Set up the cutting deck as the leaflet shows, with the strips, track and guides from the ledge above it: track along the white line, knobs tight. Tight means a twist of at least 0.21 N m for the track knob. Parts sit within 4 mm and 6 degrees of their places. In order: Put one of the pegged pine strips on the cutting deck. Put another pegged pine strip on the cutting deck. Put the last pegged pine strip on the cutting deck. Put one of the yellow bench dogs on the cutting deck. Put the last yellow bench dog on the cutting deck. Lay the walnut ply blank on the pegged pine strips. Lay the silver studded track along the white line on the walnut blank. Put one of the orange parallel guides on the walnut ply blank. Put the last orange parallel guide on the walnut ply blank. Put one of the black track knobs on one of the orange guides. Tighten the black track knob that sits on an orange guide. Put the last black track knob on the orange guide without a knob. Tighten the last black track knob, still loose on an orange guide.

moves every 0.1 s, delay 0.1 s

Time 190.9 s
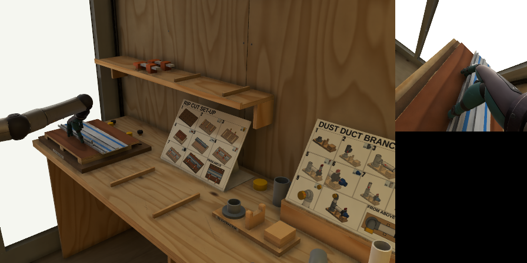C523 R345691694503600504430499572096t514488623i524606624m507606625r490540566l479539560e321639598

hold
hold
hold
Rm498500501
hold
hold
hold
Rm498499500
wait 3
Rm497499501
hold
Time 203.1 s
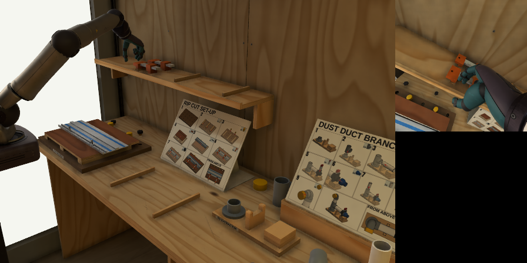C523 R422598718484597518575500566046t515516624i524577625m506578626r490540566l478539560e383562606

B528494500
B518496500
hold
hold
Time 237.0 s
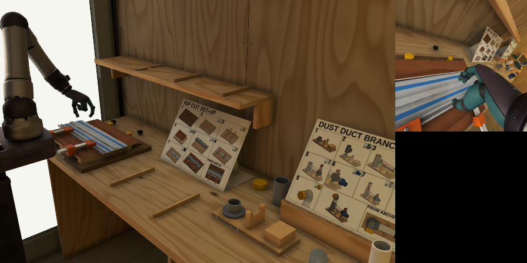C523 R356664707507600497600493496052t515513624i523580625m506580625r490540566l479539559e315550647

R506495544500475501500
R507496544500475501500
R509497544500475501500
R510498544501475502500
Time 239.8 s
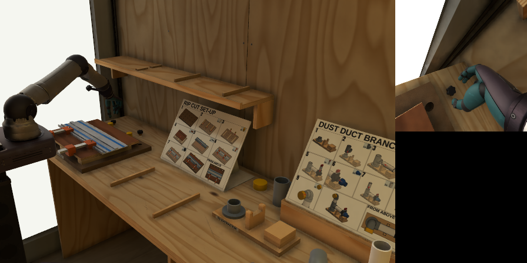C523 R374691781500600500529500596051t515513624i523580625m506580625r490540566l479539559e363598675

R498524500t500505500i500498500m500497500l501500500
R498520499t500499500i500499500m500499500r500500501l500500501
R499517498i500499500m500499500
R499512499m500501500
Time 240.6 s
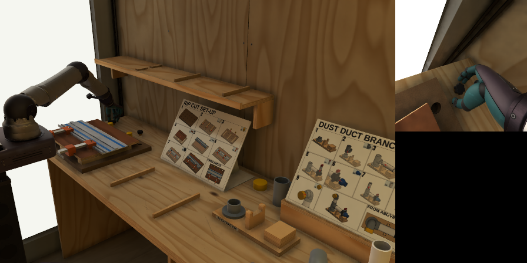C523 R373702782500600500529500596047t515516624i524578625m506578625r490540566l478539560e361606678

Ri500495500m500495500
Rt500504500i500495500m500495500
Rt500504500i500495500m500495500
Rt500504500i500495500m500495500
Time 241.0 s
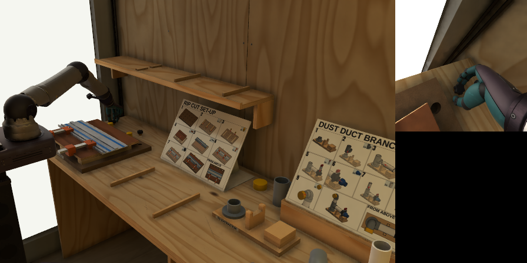C523 R373702782500600500529500596036t515521624i524572625m506572625r490540566l478539560e361606678

Rt500504500i500495500m500495500
Rt500504500i500495500m500495500
Rt500504500i500494500m500495500
Rt500502499i500498499m500499499
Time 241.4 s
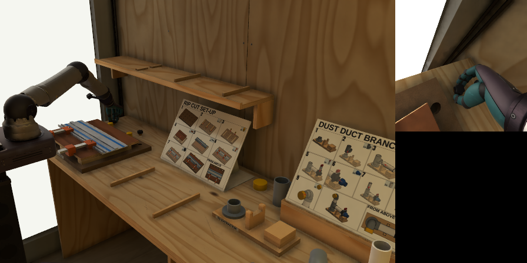C523 R374702782500600500529500596026t515525625i524566626m506566626r490540566l478539560e361606678

Rt500508498i499497499m500497498r500500498l501500498
Rt501514496i499495498m500495497r500500497
Rt501515496i499494498m500494498l501501497
Ri499493498r500500497
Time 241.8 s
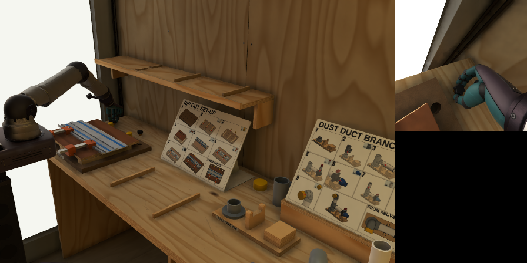C523 R374702782500600500529500596024t515526624i524565625m506565625r490540564l479539558e361606678

Rm500494498r500500497l501500497
Rr500500497l500500498
Rt502513497r500500497l500500498
Rm499493498r500500497l500500498
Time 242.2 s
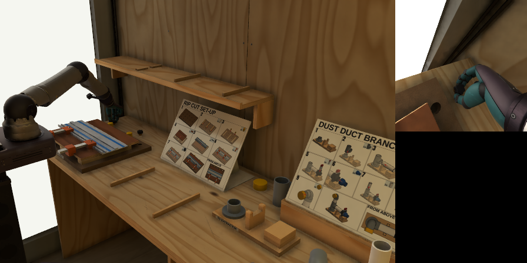C523 R373702782500600500529500596024t515527624i524565625m507566625r490540561l479540555e361606678

hold
Rr500501497l500501498
hold
hold
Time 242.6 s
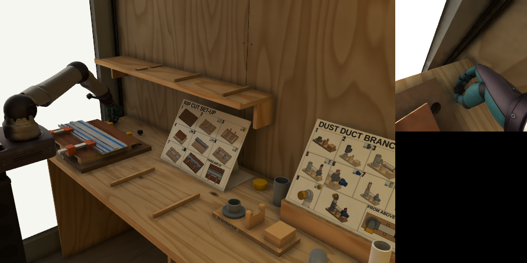C523 R374702782500600500529500596023t515526624i524565625m506565625r490540558l478540553e361606678

R500498499r500501499l500501499
hold
hold
Rr499502499
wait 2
R500487498
R499476498
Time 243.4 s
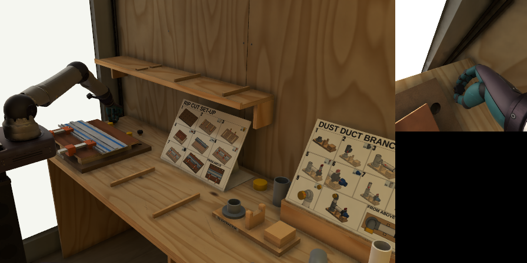C523 R374702782500600500529500596023t515526624i524565625m506565625r490543556l478542551e361606678

R499464498e505480493
R498459496e506476491
R498450493e505467487
R497440488
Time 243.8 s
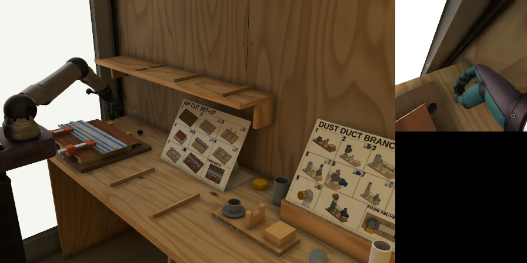C523 R373694782500600500529500596023t515526624i524565625m506565625r490543556l478542551e362600676

R498434481
R500434474500501500500
R506440464500503500500
R512449454499505500500
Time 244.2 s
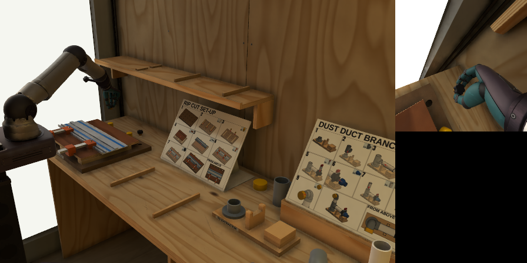C523 R373675777501600500529499596023t515526624i524565625m506565625r490543556l478542551e363585669

R519460445499508500500
R523469440499509500500
R525476437500510501500
R527479435500510501500
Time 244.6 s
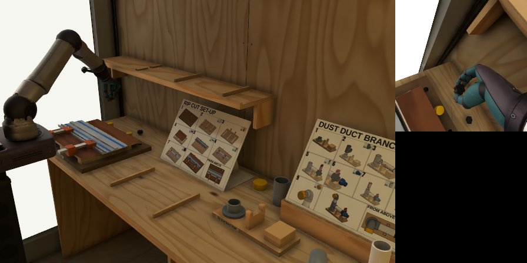C523 R377661762501600500536499593023t515526624i524565625m506565625r490543556l478542551e362567657

R527480434500510501500
R527480434499510500500
R527480434499510500500e493470455
R527481435499511500500e493473455
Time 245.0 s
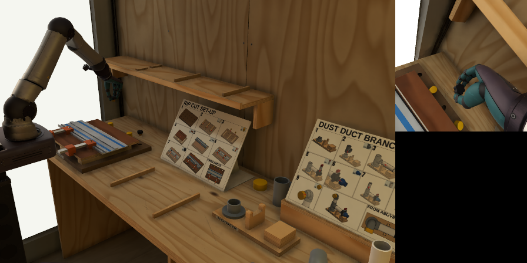C523 R385654742500600501546499589023t515526624i524565625m506565625r490543556l478542551e360554643

R527481435499511500500
R527480435500510500500
R527480435500510500500
R527480435500510500500
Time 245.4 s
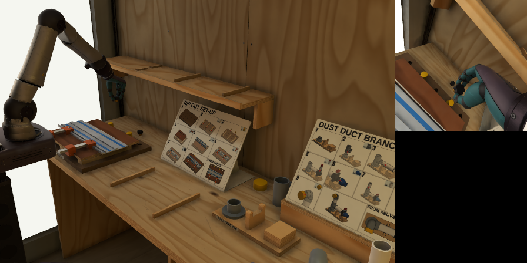C523 R394648722500600500556500583023t515526624i524565625m506565625r490543556l478542551e357546628

R527481435499510500500
R527481435499510500500
R527481435499510500500
R527480435500511500500
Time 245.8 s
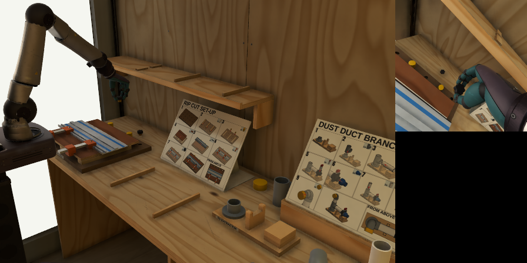C523 R403642699500600500566500575023t515526624i524565625m506565625r490543556l478542551e350539611

R527480435500511500500
R526481438500510500500
R519487454499507500500
hold
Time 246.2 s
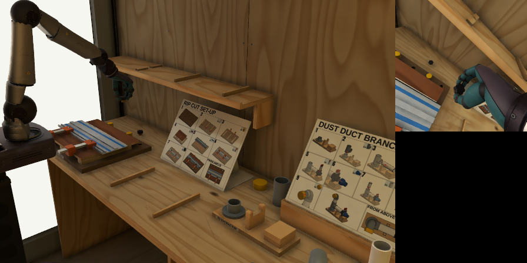C523 R410636682500600501573499568023t515526624i524565625m506565625r490543556l478542551e344537604

hold
R501498497
hold
hold
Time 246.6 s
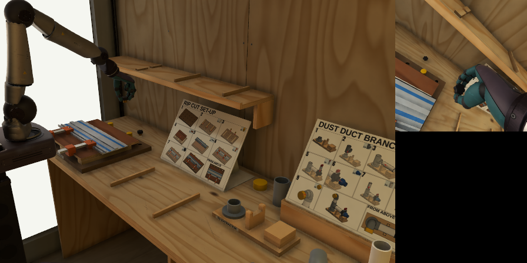C523 R413635675500600500575500566023t515526624i524565625m506565625r490543556l478542551e341536601

R500500498i498492498
R500504498e501505499
R500512499e501513499
R499522499e501521499
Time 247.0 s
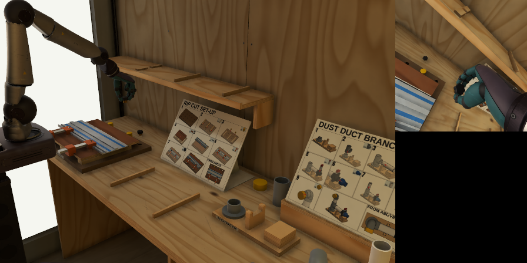C523 R413636675500600500575500566023t515526624i523565625m506565625r490543556l478542551e341537601

R499530500e503527501
R499533499e503529501
R500533499e502529501
R500530499e501529500
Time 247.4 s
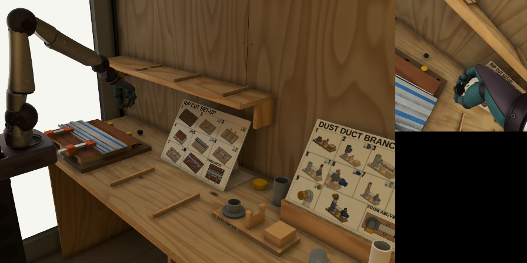C523 R413644675500600500575500566023t515526624i523565625m506565625r490543556l478542551e342544601

R499528499e500529500
R499523499e497528498
R499515499e496522498
R500507499e496513499
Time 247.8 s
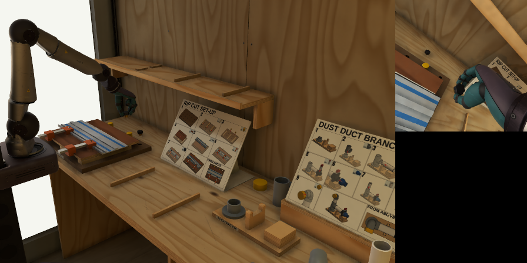C523 R413654675500600499575500566023t515526624i523565625m506565625r490543556l478542551e342555601

hold
hold
hold
hold
Rt500513497m501494498 B497499500
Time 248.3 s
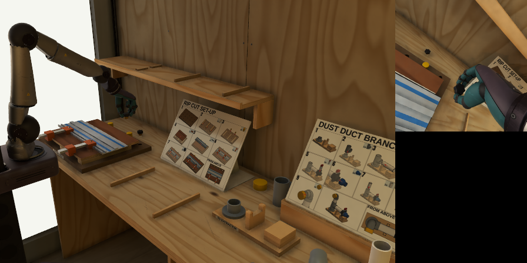C523 R413654675500600500575500566023t515526624i523565625m506565625r490543556l478542551e341556601

B488494500
B476486500
B467481499
B469483499
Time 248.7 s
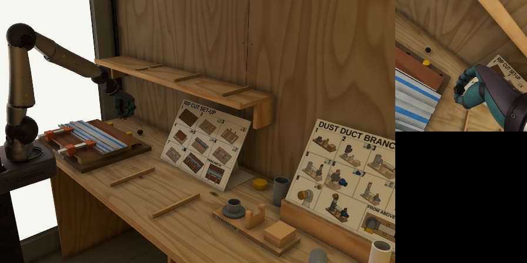C523 R411655671500600499575500566024t514526624i523564625m507565625r490543556l478542551e339556596

B481490500
hold
hold
Rt502514497i499493498
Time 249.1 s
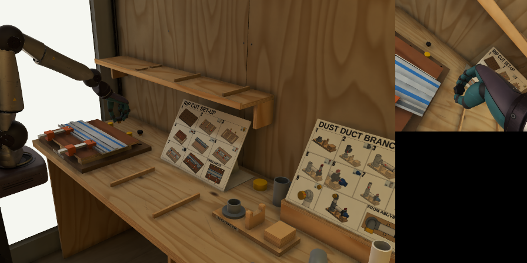C523 R408654660500600500575500566024t514526624i523564625m507565625r490543556l478542551e336556587

hold
hold
hold
hold
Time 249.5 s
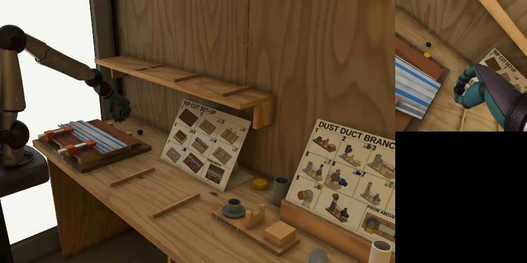C523 R408654661500600500575500566023t514526624i524564625m507565625r490543556l478542551e336556587

R492500503500492500500
R484501508500485500500
R477502511500478500500
R475503512500476500500
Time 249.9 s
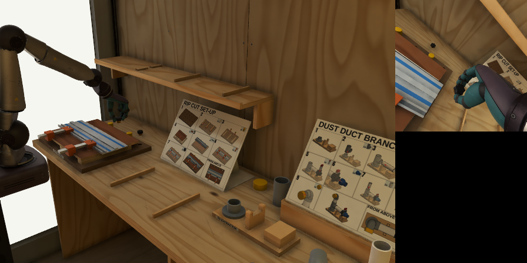C523 R405654663500600499569500572023t514526624i524564625m507565625r490543556l478542551e336556587

R475503513500475500500t503514497
R474503513500474500500
R474502513501474501500
R474502513501474501500
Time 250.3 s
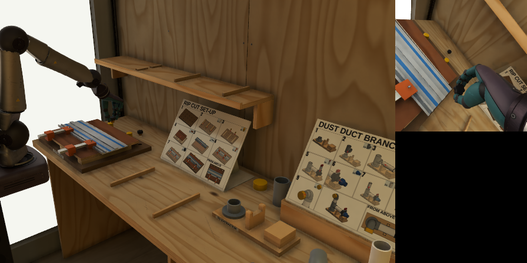C523 R397656667501600499547501588023t515526624i524564625m507565625r490543556l478542551e339556584

R475501513501475501500
R474502513501474500500
R474502514501475500500
R474502513500474500500
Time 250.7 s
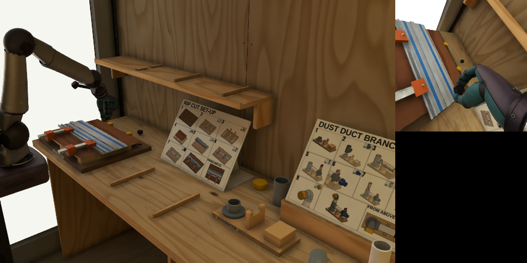C523 R389656671500600500521500598023t515526624i524564625m507565625r490543556l478542551e345558581

R475502513500475500500
R475502513500474500500
R474502513500475501500
R474502514500475501500
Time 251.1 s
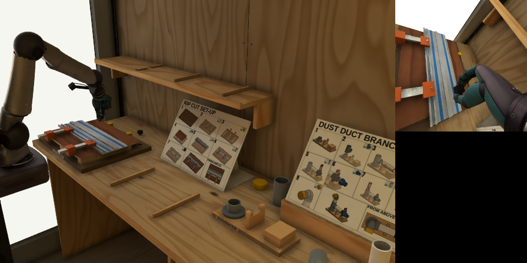C523 R382657676501600500493501600023t515526624i524564625m507565625r490543556l478542551e354561580

R475503514500475501500
R475503514501474500500
R475503514501474500500
R475502515501474500500
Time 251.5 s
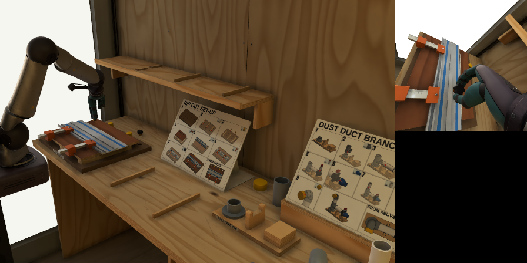C523 R373659682500600500462500593023t515526624i524564625m507565625r490543556l478542551e366566582

R476503515500475500500
R477503515500475500500
R477503515500475500500
R477503515500475501500
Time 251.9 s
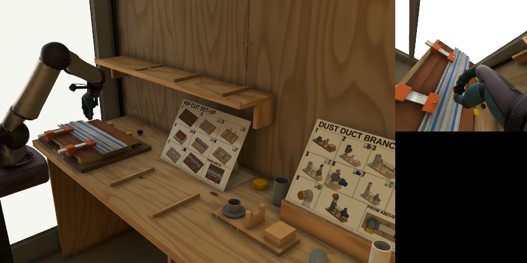C523 R366660686500600500441500581023t515526624i524564625m507565625r490543556l478542551e372570586

R477503516500475501500
R477503516500475500500
R478504516500475500500
R478504516501475500500
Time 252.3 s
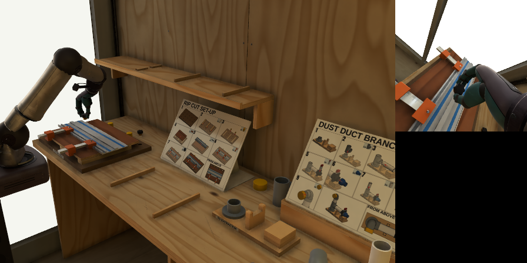C523 R358661692500600500419500559023t515526624i524564625m507565625r490543556l478542551e381578596

R478504517500474500500
R478503517500474500500
R478503517500474500500
R479503517500475500500
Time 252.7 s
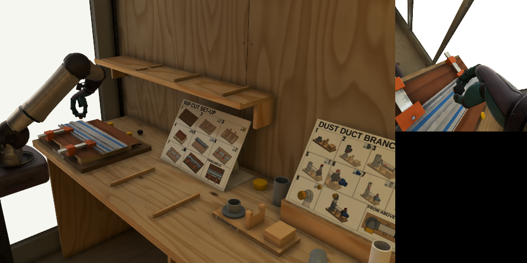C523 R353662697500600500407500537023t515526624i524564625m507565625r490543556l478542551e384583605

R479504517500475500500
R480504518500475500500
R480504518500475500500
R480504518500475500500
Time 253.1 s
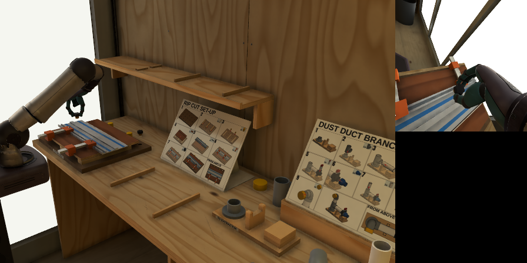C523 R346663703500600500401500510023t515526624i524564625m507565625r490543556l478542551e385590617

R479504517500475500500
R479504517500475500500
R479504517501475500500
R480504518501474500500
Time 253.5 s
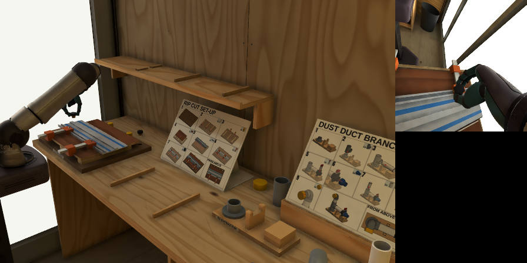C523 R340665709500600499401500483023t515526624i524564625m507565625r490543556l478542551e382597631

R480504518500474500500
R480504517500474500500
R480508517500475500500
R481513516500476500500
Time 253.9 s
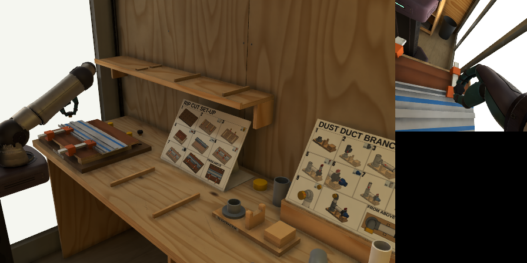C523 R334666716500600500410499456023t515526624i524565625m507565625r490543556l478542551e375604644

R485522512500482500500
R490529507500488499500
R495525503
hold
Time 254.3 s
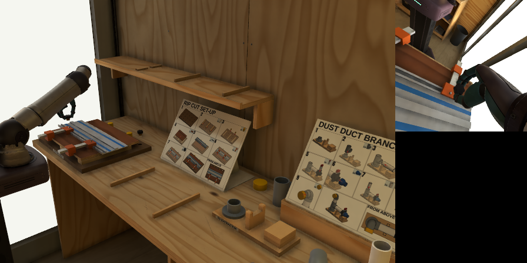C523 R329673720500600499420499440023t515526624i524565625m507565625r490543556l478542551e367611653

hold
hold
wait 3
R501502498
R501505498
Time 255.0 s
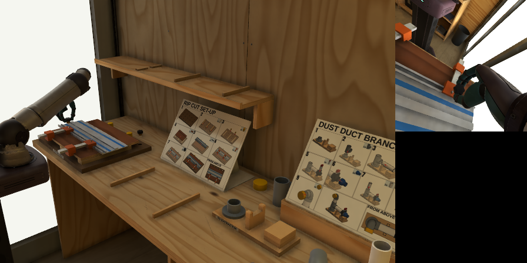C523 R329676720500600499421500439023t515526624i524565625m507565625r490543556l478542551e366613655

R501508498
R500508499
R500508499
R500507499
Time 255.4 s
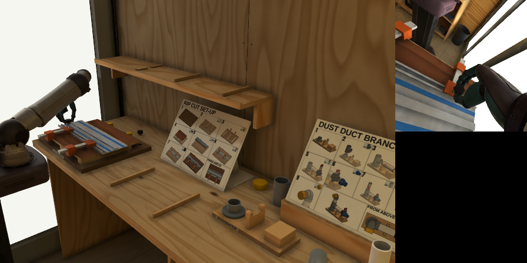C523 R330678720500600500421500439023t515526624i524565625m507565625r490543556l478542551e367614655

R500506498
R500505498t501514496i500494498m499494498
R500504498
R500504499
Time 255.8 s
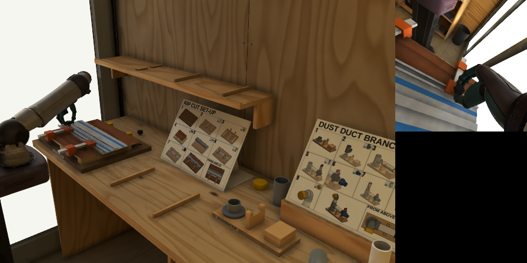C523 R330681720500600499421500439023t515526624i524565625m506565625r490543556l478542551e367615655

R500503499
hold
hold
R500500498501516500500t501512497m500495498l500500499e515498490
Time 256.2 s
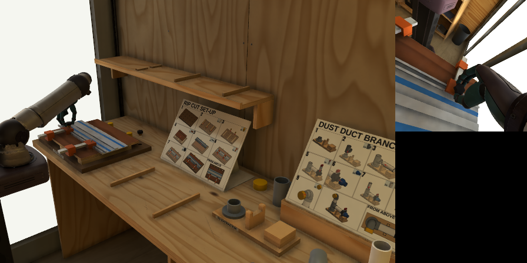C523 R330682720500600499421500439023t515527624i525565625m506565625r490543556l478542551e367616655

R500500498500532500500t501509498i499496499m500496498
R500500498500545501500t501507498m500497499
R500499498500551501500t502506499i499497500m500498500l501500500
R500499499500553501500t502505499i499498500r500499501l501500501
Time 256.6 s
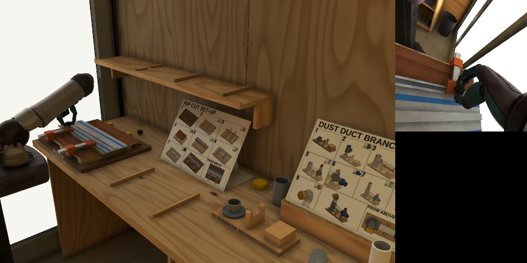C523 R330682720500600500406500466024t514526624i525565625m506565625r490543556l478542551e373613650

R500499498500553501500r500499502l501499502
R500500498500553501500t502505499m500498499r500499503l501499502
R500500498501553501500t502504499l501499502
R500500498501553500500m500499499r500499502
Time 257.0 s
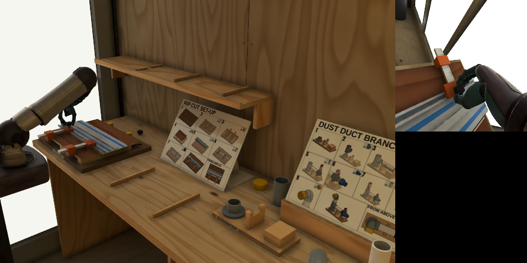C523 R329682720500600499404500529025t515525624i524565625m506565625r490542558l479540553e380600636

R500500498500553500500t502504500l500500502
R500500498500553500500i500499500m500499500r500500501
R500500497500553501500r500500501
R500500497501552500500
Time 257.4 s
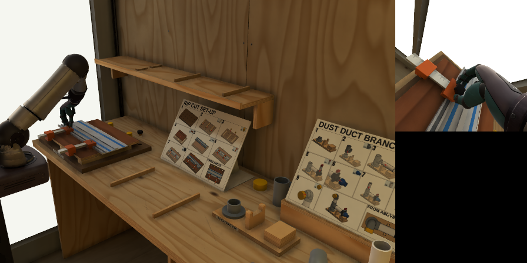C523 R329682720500600499435501576025t515525624i524565626m506566625r490542560l478540555e371585629

R500500497501551500500
R500499498501547500500r500500501
R501498498501543500500e412469503
R502497499501539500500l501500501
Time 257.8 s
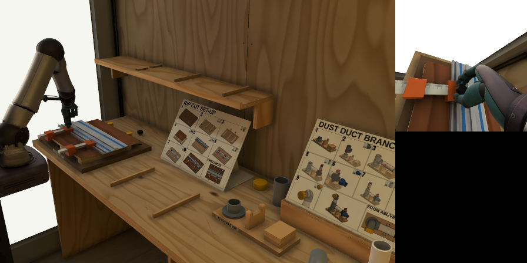C523 R329683720499600499476501597024t516527624i524565626m506567626r490541561l478540555e353573629

R502496499501537499500t500501499e414487502
R501496499501536499500i499498499e414494502
R501496499501536499500m500496498e417501501
R500496499501540499500t500501500e416508501
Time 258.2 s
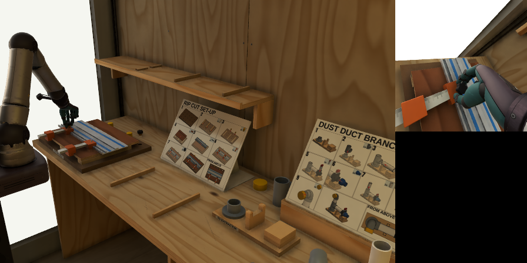C523 R329683719499600499521501598024t516527624i524565625m506567626r490542561l479540556e321568631

R500496500500545499500e415516501
R500496500501550499500m500497499e418523502
R500496500501552499500
R499496499501553498500i500499500
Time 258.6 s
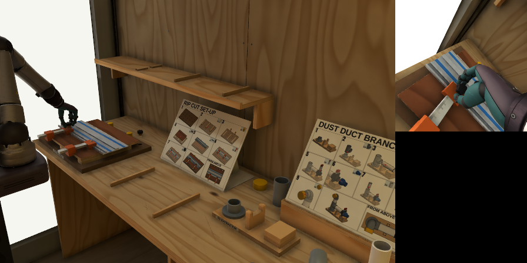C523 R330683720499600500566501575025t516526624i524565625m506567626r490542561l479540556e297573632

R499497499500553499500m500496499
R499498499500553499500
R499499499500553499500
R499500498499552499500
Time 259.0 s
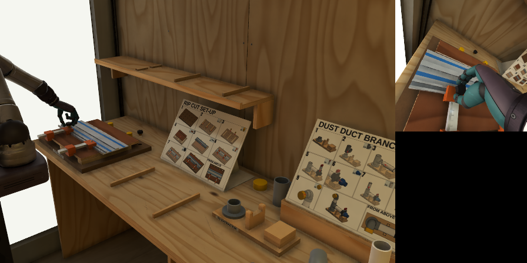C523 R330682720499600501594500534025t516526624i524565625m506567626r490542561l479540556e286581635

R498500498499552500500
R499500498499552500500
R499500498499552501500
R499501498499552501500t500502500
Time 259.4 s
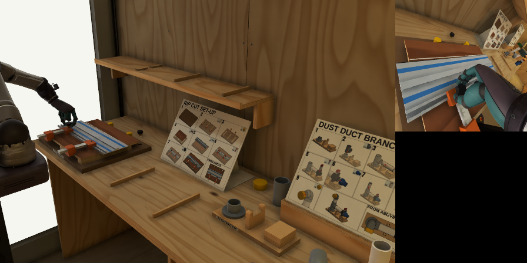C523 R330682720500600501596500471025t516526624i524565625m507568626r490542561l479540556e282595646

R499500499499551501500
R499500499499538500500
hold
R498500498500509500500
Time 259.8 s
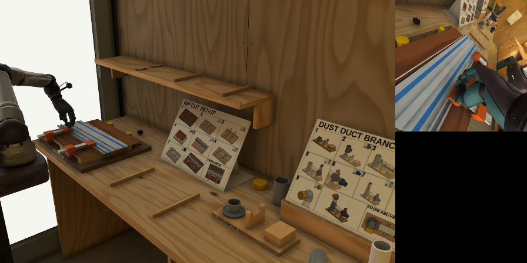C523 R330682720501600500575500433024t516527624i524565625m507568626r490542561l479540556e287602654

hold
hold
R499500499500500501500
hold
